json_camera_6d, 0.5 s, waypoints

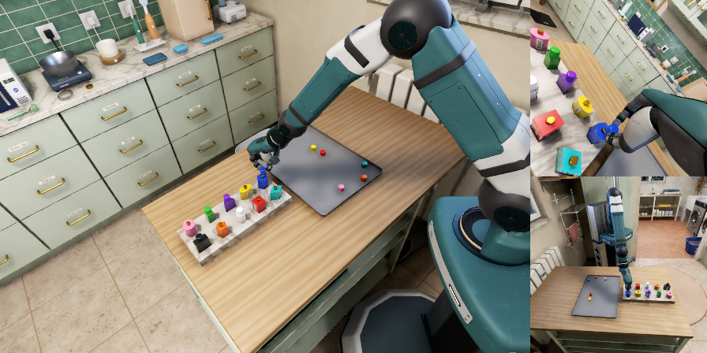R -7 -26 978, 12 67 73, -82 -35 45, 7, tips 16 31 124, 16 60 125, 6 45 63. Base. Camera 1550, -9 -69 -72
{"arm": {"position": [-0.007, -0.026, 0.978], "rotation": [-0.565, 0.650, -0.508, -0.817, -0.355, 0.454], "gripper": 0.007, "thumb": [0.016, 0.031, 0.124], "index": [0.016, 0.060, 0.125], "middle": [0.006, 0.045, 0.063]}, "base": [0.000, 0.000, 0.000]}

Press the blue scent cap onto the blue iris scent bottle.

{"arm": {"position": [-0.013, -0.022, 0.984], "rotation": [-0.565, 0.649, -0.510, -0.818, -0.358, 0.450], "gripper": 0.000, "thumb": [0.017, 0.042, 0.121], "index": [0.017, 0.050, 0.122], "middle": [0.006, 0.044, 0.063]}, "base": [0.000, 0.000, 0.000]}
